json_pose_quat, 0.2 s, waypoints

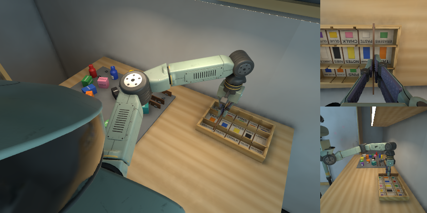R 755 -231 77, 0 0 -100, 23 97 0, 3. Base. Camera 143 -173 677, 65 25 -71, 35 -94 0
{"arm": {"position": [0.755, -0.231, 0.077], "rotation": [0.000, 0.118, 0.993, 0.000], "gripper": 0.003}, "base": [0.000, 0.000, 0.000]}

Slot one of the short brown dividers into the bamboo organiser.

{"arm": {"position": [0.755, -0.230, 0.065], "gripper": 0.000}}
